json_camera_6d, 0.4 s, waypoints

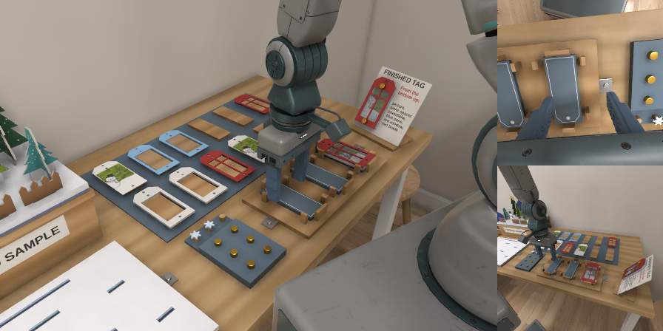R 67 32 703, 0 81 58, -66 44 -61, 64. Base. Camera 496, 1 -82 -58
{"arm": {"position": [0.067, 0.032, 0.703], "rotation": [0.754, 0.382, -0.533, -0.656, 0.438, -0.614], "gripper": 0.064}, "base": [0.000, 0.000, 0.000]}

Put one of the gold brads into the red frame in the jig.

{"arm": {"position": [0.000, 0.086, 0.644], "rotation": [0.754, 0.383, -0.533, -0.656, 0.439, -0.614], "gripper": 0.064}, "base": [0.000, 0.000, 0.000]}
